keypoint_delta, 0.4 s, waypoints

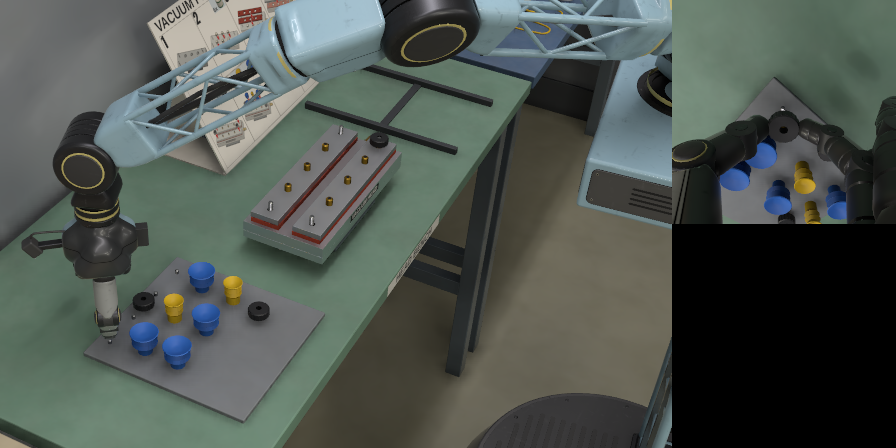R -274 1084 1148, 0 100 0, -22 0 97, 27, tips 0 -26 176, 30 102 174, 0 24 178, -30 102 173. Base. Camera 1144, 3 62 78, 100 -5 0

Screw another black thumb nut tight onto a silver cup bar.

R550435535509501520489501479t500507498i500507495m500489497r500497501 B500500500
